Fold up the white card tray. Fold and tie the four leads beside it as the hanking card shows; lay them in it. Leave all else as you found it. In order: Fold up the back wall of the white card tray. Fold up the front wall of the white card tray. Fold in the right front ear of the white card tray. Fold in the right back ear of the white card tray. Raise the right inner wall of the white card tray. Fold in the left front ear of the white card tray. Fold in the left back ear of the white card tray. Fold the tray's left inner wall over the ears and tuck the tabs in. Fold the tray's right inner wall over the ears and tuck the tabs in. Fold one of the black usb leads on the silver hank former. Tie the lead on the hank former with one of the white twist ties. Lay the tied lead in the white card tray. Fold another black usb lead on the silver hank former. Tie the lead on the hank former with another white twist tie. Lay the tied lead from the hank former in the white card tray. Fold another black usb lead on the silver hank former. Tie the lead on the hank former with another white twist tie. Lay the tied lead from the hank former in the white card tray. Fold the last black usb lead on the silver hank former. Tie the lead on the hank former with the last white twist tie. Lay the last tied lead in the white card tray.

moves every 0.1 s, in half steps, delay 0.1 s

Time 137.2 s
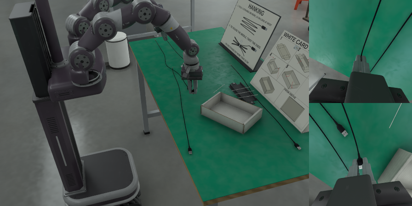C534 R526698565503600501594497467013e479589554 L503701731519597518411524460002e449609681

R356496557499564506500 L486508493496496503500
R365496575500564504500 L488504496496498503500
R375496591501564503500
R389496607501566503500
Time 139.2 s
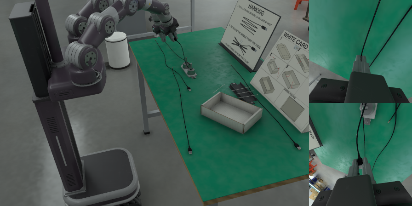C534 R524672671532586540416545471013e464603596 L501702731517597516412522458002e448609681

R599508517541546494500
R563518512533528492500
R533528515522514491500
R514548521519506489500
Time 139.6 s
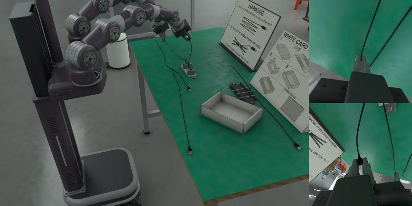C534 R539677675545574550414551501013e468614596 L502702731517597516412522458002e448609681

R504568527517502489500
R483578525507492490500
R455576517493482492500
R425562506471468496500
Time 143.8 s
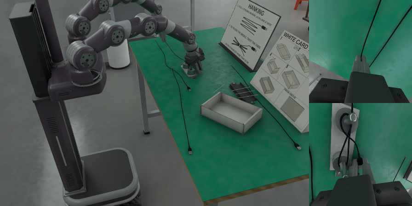C534 R549704628529594519574465557014e481617582 L502702731517597516412522458002e448609681

hold
R499498497500500500504
hold
R497498496500500500510
R496498498500500500506
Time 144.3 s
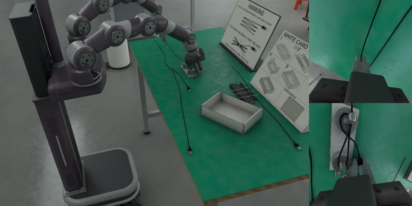C534 R549704628530594519574465557023e481618582 L502702731517597516412522458002e448609681

R493500496
hold
R499468497
R504416500
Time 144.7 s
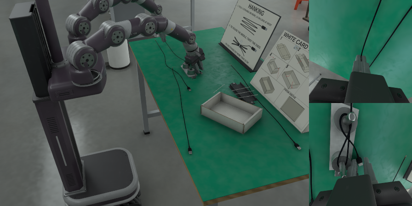C534 R549703628529594519574465557020e481616582 L502702731517597516412522458002e448609681

R504386479502506501500 L496498495498494499500
R496398442503518504500 L494500490496486498500
R488426397504532506503 L460496473491474504500
R480450364503544508500 L405486449481462515500
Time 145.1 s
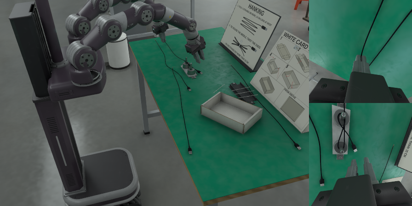C534 R549682614530594516583466544023e478598575 L496702727513598513418518446002e447607681

R473462342504552509500 L364478423475454519500
R469466336504554509500 L355476406477452518500
R469466336503554511500 L363480389482452513500
R471468337503552511500 L376484378489452508500
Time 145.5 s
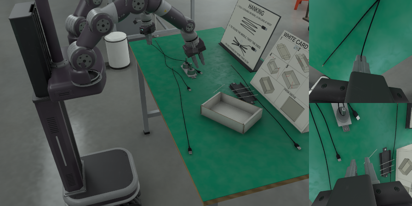C534 R543675581529595509595471508023e473582559 L468698707502600501441502420002e437589676

R473470338502552510504 L390488365495450504500
R471470337502554510500 L402490353496450503500
R471468337502554510500 L417494345495452504500
R469468338503552511500 L433496337494452508500
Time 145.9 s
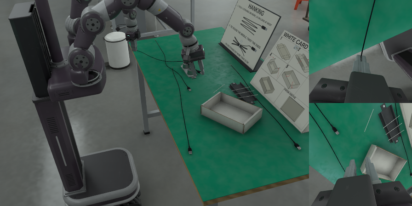C534 R538669547524597502593477472027e468574544 L450697677499600501472500404002e429575662

R470468339503552511503 L451498333494450512500
R472468340502554510500 L466498330496450516500
R477476374501542507500 L483498327500450513500
R486486435500522504500 L499496326505450507500
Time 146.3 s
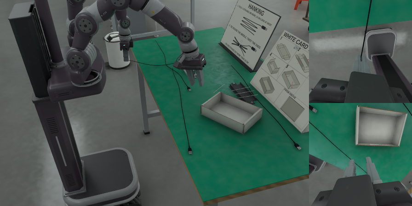C534 R534664521519598498582483445030e464571531 L445696646490600500504500400002e432572641

R494494481 L516494328506450496500
L533492330504450488500
L550486337499450484500
L565478342494450486500
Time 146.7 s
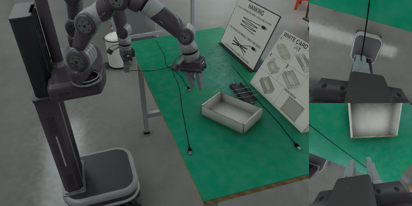C534 R533663519518598497580484442030e464571530 L452695612496600504539506408002e432571617

L583468351492452489500
L598462361494452495500
L610446381496452495500
L616424405494454495500
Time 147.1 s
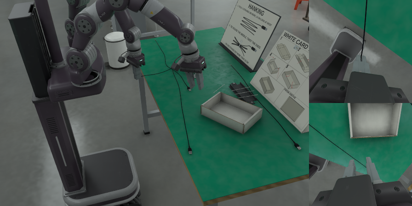C534 R533663518518598497580484442030e464571530 L472687584500600502568502427002e435574605

L620402433488458487500
L620388458483462476500
L625386481478462468500
L630388497475460465500
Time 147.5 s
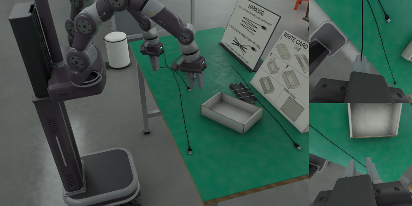C534 R533663518518598497580484442030e464571530 L500663574517598491587481454002e437572607

L636396516475458465500
L638402533476456468500
L636420541477454470500
L632442541475452474500
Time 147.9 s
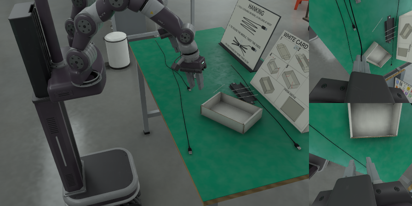C534 R533663518518598497580484442030e464571530 L525647580538591485590459483002e441572612

L636466541472448476500
L652484546465442475500
L644500544467446476500
L612512535472460479500
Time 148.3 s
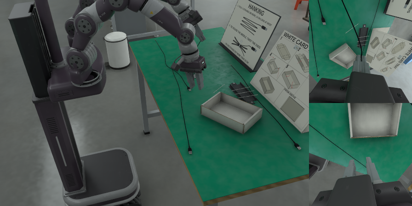C534 R533663518518598497580484442030e464571530 L555643588557581485581448527002e455585614

L580528514480474483500
R496496500 L560550488486486484500
L552584464488494480500
L552620448486498475500
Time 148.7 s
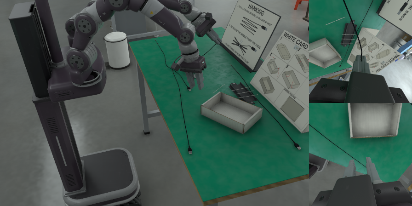C534 R533663518518598497580484442030e464571530 L570654587567572484570444543002e464600613

L538646439488504476500
L515654436495510484500
L482642439503514495500
L450618443511518505500
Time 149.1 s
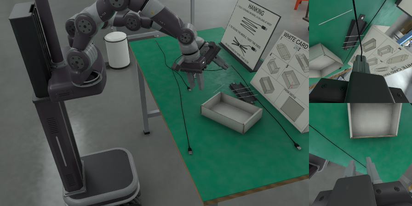C534 R533663518518598497580484442030e464571530 L573687573573565477568438541002e468625607

L417586446521526520500
L384558450536536539500
L360532457547546549500
L347512473547554549500
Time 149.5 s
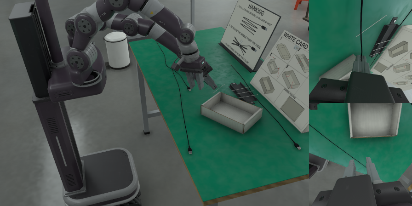C534 R533663518518598497580484442030e464571530 L549698563547586481588453504002e464620600

L337502493544560545500
L331500514542564542500
L330500539537566537500
L335500559534568535500
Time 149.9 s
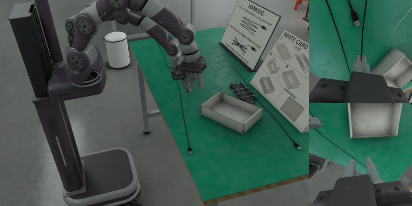C534 R533663518518598497580484442030e464571530 L515699567516598492587482454002e457602597

L345498583527570532500
L359498603519570523500
L394498592511556514500
L445498550505530507500
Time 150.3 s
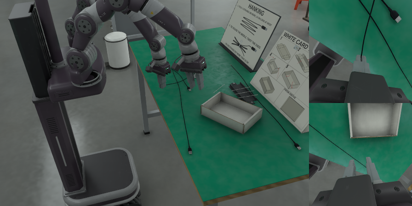C534 R533663518518598497580484442030e464571530 L492698583502600499563498422002e449588603

L483498516
hold
hold
L499496502500500500500
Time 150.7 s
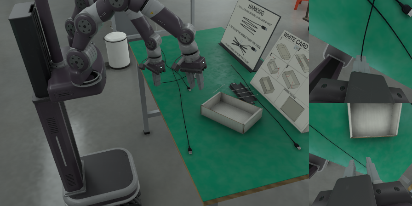C534 R533663518518598497580484442030e464571530 L490698585501600501559500420002e448587604

hold
R495496504
R496496507
hold
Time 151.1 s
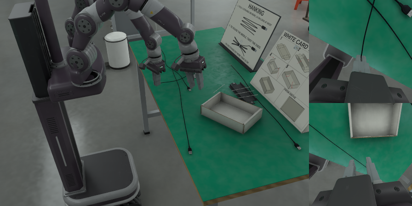C534 R533663519518598497580484442030e464570531 L490698585500600501559500420002e448587604

hold
hold
L463498560500528500500
R497498501 L431496622500558500500
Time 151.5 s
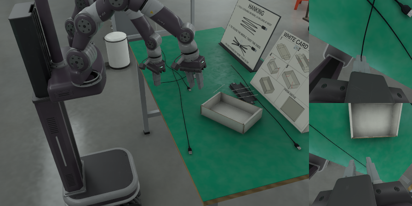C534 R533663519518598497580484442030e464570531 L486698592501600500548500412002e447585606

L428492658502570501500
L448486667504570502500
L474480669504572502500
L499472668504572500500
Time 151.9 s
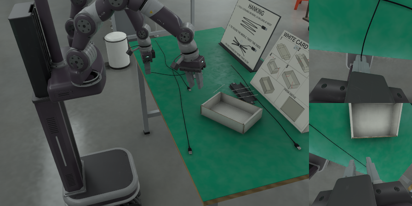C534 R533663519518598497580484442030e464571531 L477695626501600499499499400002e442577626

L524458659504568500500
L545442644506566501500
L570422626507564499500
L591410607507564495500
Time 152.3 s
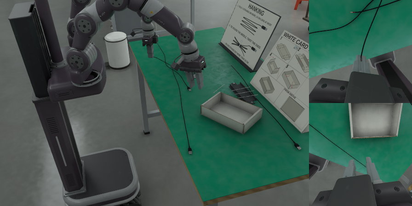C534 R533663519518598497580484442030e464570530 L486684651501600500459500409002e440574641

L614410588512566486500
L632418572518572473500
L645436559524578467500
L654458545528582467500
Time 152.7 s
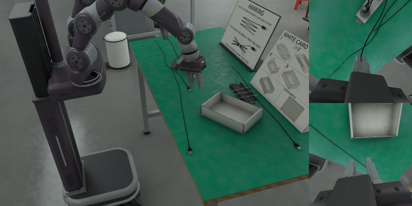C534 R533663519518598497580484442030e464570531 L512668667517598506421517442002e445576646

L661484533531584471500
L656502519534580473500
L626520513530564477500
L590534513523544482500
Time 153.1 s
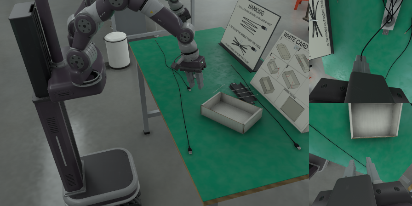C534 R533663519518598497580484442030e464570531 L542668673538592511408538496002e457590649

L557554520514524491500
L536568527509512496500
L516572526504504500500
L499564524500496500500
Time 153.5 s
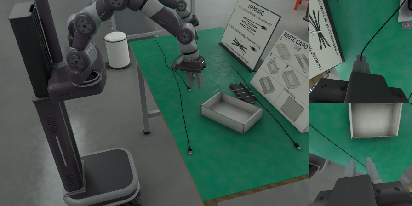C534 R533663519518598497580484442030e464570531 L551681678542590513409541510002e464605652

L469560525493484505500
L436558524486472515500
L396554519478454525500
L368548509473438531500
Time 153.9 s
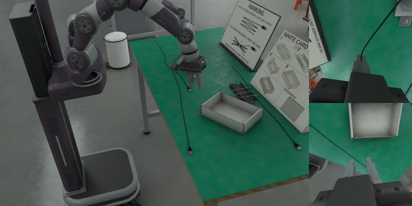C534 R533663519518598497580484442030e464570530 L539694682531594511406532488002e463606655

L370532494474432529500
L388518478477432524500
L393508454479422523500
L392502431482412522500
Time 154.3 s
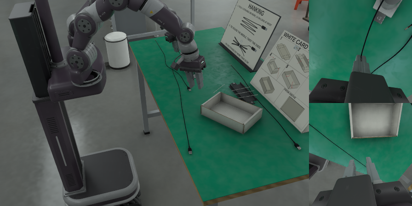C534 R533663519518598497580484442030e464570530 L515699678510599505422511438002e458598655

L401498409486406518500
L417498390490404511500
L441498378494404504500
L465498372497404501500
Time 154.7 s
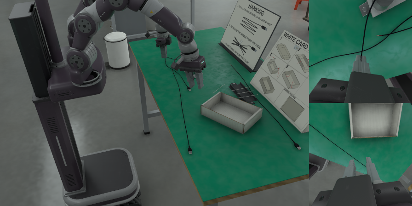C534 R533663519518598497580484442030e464570531 L497699653501600501487502401002e453588645

L492496370497404501500
L517494371496404500500
L544490379496404498500
L563484391496404495500
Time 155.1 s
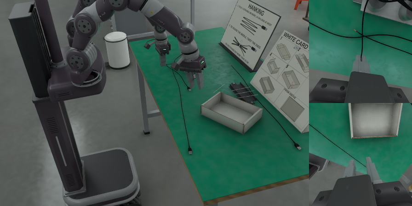C534 R533663519518598497580484442030e464570531 L501698631500600502546502411002e455588630

L581474409494404490500
L596466428490406484500
L607460454487406478500
L611460476483406471500
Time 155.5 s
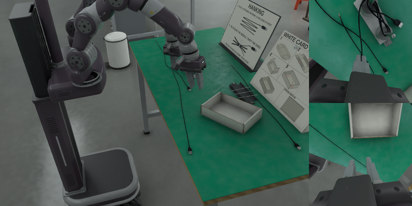C534 R533663519518598497580484442030e464570531 L520692616509600500591492460002e459593623

L607470497482410470500
L600486511480416474500
L585500519480428478500
L573512524482438482500
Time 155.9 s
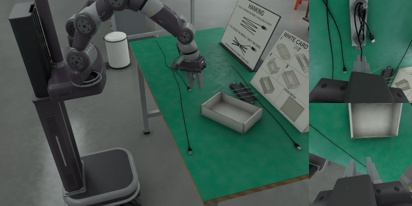C534 R533663519518598497580484442030e464570531 L540689617526596498595475520002e464600624

L572534535480434483500
L578554549474426480500
L572556570471420478500
L555544585472418481500
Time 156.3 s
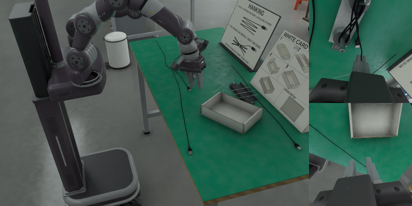C534 R533663519518598497580484442030e464570531 L557700629540592499563473573002e470616629

L535526585474426485500
L517512567480444487500
L497496510497492496500
L481486450517542506500
